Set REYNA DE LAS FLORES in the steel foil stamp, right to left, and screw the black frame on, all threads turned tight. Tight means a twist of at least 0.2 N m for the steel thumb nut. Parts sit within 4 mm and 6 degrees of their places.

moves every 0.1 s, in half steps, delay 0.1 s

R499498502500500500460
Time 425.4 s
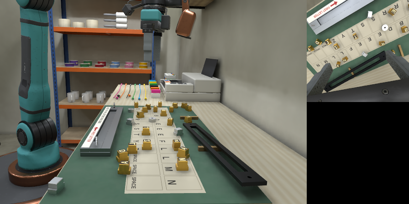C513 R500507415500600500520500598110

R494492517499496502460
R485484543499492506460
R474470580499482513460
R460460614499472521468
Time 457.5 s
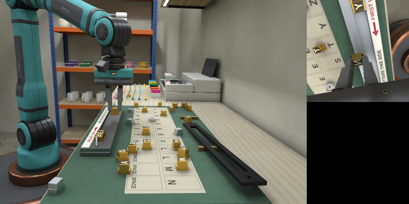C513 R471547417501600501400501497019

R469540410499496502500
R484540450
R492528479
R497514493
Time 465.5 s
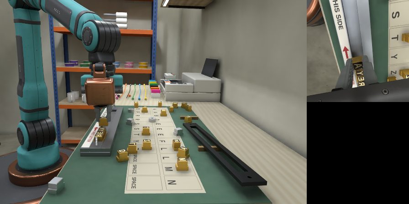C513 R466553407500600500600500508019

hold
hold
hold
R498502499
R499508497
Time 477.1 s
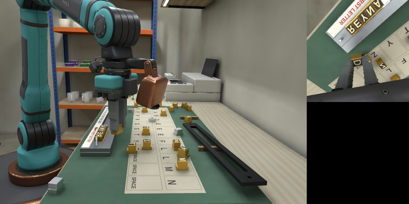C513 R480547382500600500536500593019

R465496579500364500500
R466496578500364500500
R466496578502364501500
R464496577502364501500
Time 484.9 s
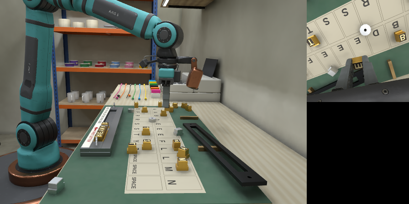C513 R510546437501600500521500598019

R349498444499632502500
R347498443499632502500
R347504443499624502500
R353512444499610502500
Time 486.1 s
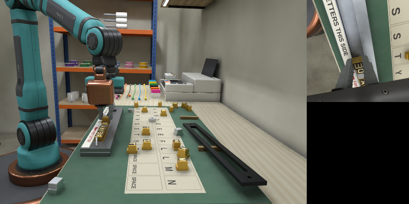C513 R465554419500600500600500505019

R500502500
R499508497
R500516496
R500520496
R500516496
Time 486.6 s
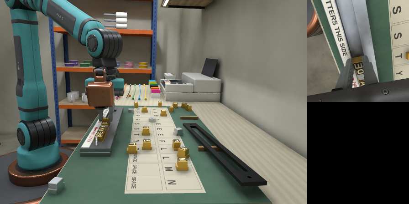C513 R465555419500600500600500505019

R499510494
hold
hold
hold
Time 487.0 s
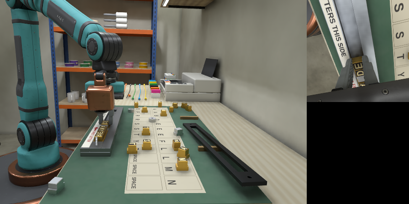C513 R465557418500600500600500505019

R498498499498500499513
hold
hold
R499498502500500500500
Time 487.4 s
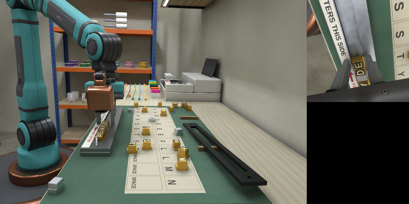C513 R465557418500600500600500505032

R498484496500498500500
R498458485500492500500
R496446450500476500500
R490452402500454500500
R486472359500432500500
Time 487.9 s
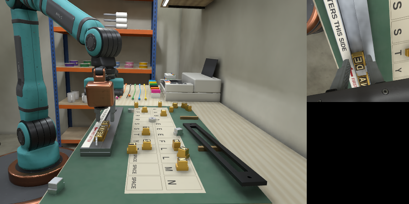C513 R465552414500600500599500512032

R482486331500414500500
R482494321500404500500
R481496319497396501500
R481498319497394501500
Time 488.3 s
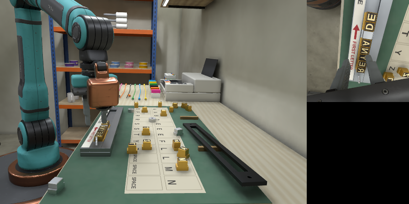C513 R463549392500600501588499548032

R481498319497394501500
R482498321498402499500
R481500326500412500500
R484506348498430499500
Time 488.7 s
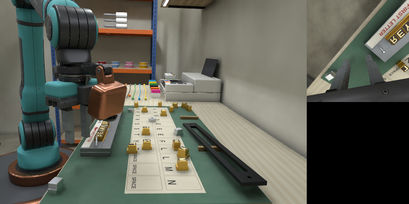C513 R460549360500600500543499590032

R487516384497450501500
R492518426497472501500
R494512464
hold
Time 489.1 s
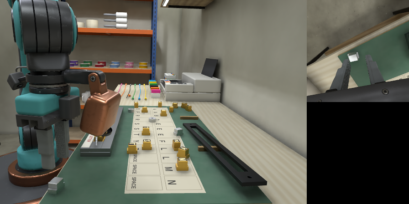C513 R458552343500600500518500598032

R498498496500498500500
R499498502
hold
hold
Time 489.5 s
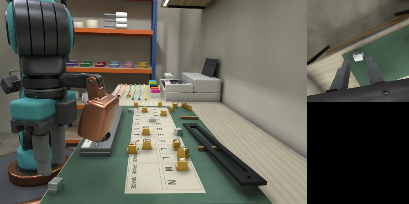C513 R457552341500600500516500599032

R499514502500502500500
R499532502500504500500
R499544502500506500500
R499542502
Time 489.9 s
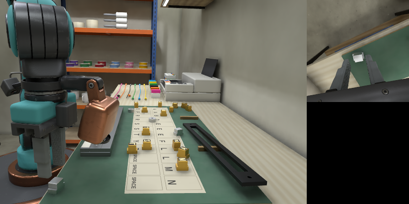C513 R457554341500600500516500599032

R499526502498504499500
hold
hold
hold
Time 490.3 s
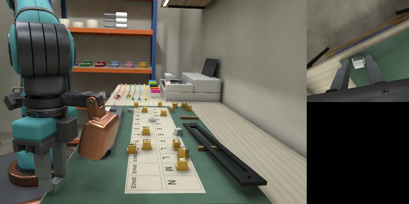C513 R457560341500600500519500598032

hold
hold
hold
R500496504
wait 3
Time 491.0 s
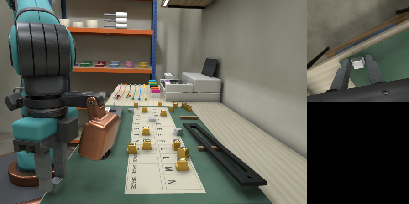C513 R457560341500600500519500598032

hold
R499496502500500500468
hold
hold
hold
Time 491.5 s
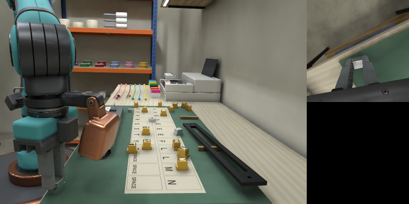C513 R457560341500600500519500598019

R499480502
R499448502500502500500
R501424529500514500500
R503416575500532500500
R508432623500552500500
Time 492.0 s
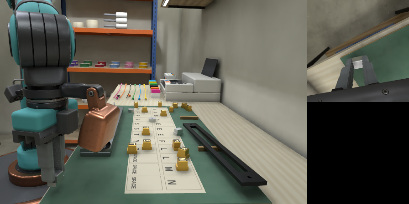C513 R458553343500600500522500597019

R511456657500566500500
R512480674500576500500
R512492682500584500500
R511496683501588498500
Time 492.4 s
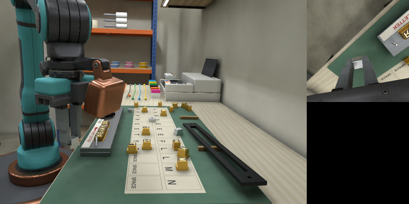C513 R460546366500600500555501584019

R513496684501592498500
R510498685501590498500
R511498686501588498500
R512502682503582499500
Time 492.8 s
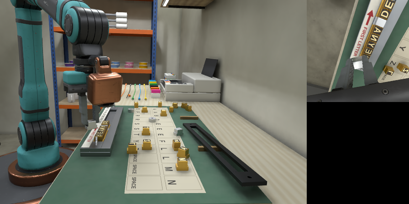C513 R462546394500600499587500548019

R512510674503572499500
R510524643502558501500
R506538593500540500500
R504540547
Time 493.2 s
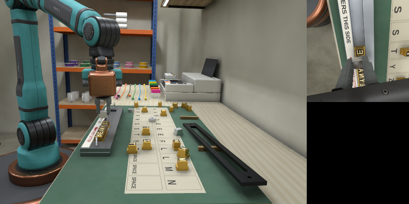C513 R464548418500600499599500515019

R501530517501510498500
hold
hold
hold
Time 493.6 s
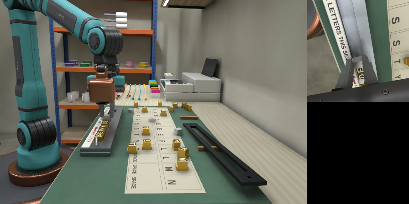C513 R465553424500600500600500506019

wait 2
R499504497
R500510496
R500518496
R500520496
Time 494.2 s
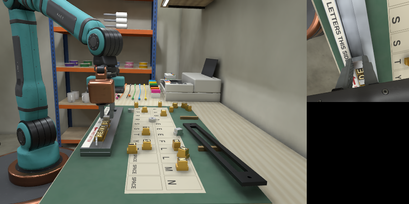C513 R465554423500600500600500506019

R499514494
R499508494
hold
hold
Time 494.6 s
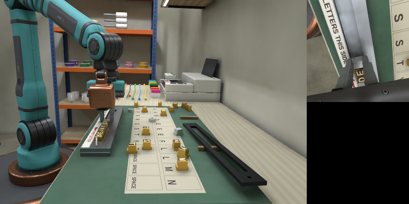C513 R465557422500600500600500506019

hold
R498498499500500500513
hold
hold
hold
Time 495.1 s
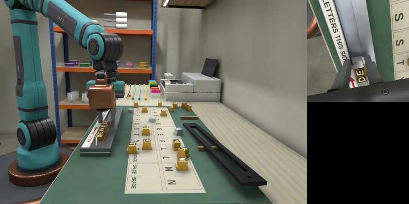C513 R465557422500600500600500505032

R502484497
R507458488
R525446459
R549452417
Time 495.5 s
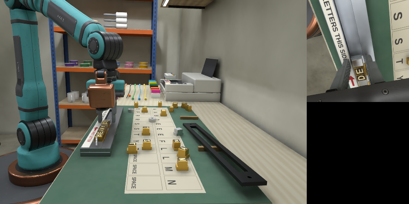C513 R465555421500600500600500506032

R572470380
R585488355500498500500
R587496352
R585500352
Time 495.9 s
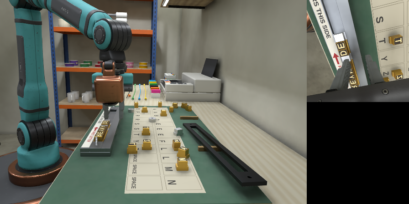C513 R476549403500600500600500506032

R574506374498498499500
R556516403
R537518441
R519512469
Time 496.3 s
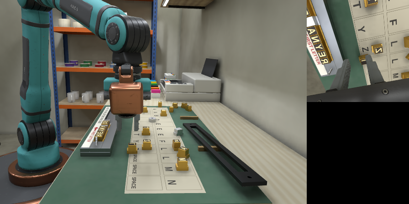C513 R487551385500600500600500507032

R507504488
hold
hold
hold
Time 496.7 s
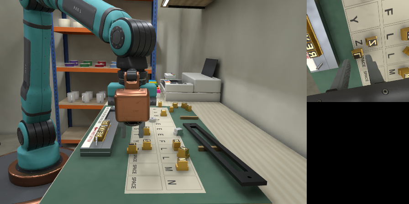C513 R489552381501600500600500507032

R499514502
R499532502
R499542502
R499542502
R499528502
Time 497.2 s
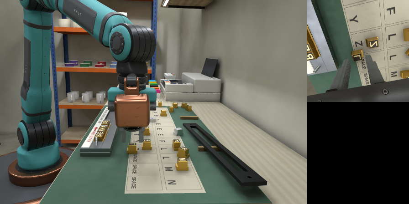C513 R489557381501600500600499507032

hold
hold
hold
hold
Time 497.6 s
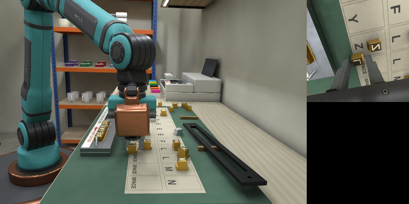C513 R489560381501600500600499507032

R499498502500500500468
hold
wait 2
R499480502500496500500
R499452502500492500500
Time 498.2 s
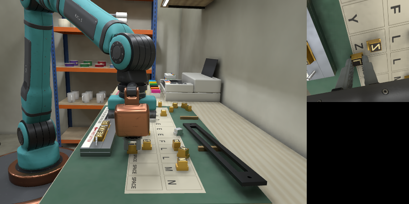C513 R489560381500600500600500507019

R492426514500468500500
R481418535500430500500
R470430556499396502500
R463452571500376500500
